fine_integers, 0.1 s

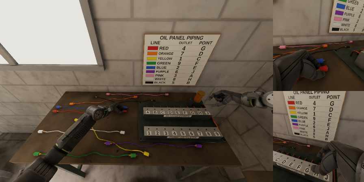R 481 -396 182, 6 60 -80, 100 -7 3, 16, tips 13 19 105, 13 59 105, 5 37 63, -8 34 56, -18 33 50. L 550 93 11, 1 -70 -72, -100 0 -1, 5, tips 14 -27 106, 13 -53 106, 5 -36 63, -8 -34 56, -18 -33 50. Base. Head 0 42. Camera 136 -1 571, 74 0 -67, 0 -100 0
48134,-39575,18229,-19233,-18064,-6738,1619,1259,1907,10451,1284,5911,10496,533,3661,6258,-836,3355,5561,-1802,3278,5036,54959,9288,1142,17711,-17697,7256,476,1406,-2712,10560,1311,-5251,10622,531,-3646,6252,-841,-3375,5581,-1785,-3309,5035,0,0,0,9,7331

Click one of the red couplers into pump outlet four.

48142,-39579,18232,-19240,-18066,-6720,1639,1271,1892,10453,1266,5934,10498,506,3662,6300,-846,3440,5557,-1761,3346,5034,54887,9223,853,17721,-17689,7190,0,1306,-3412,10256,1408,-4559,10321,530,-3648,6150,-841,-3375,5431,-1785,-3309,4885,-2,-4,-2,6,7332
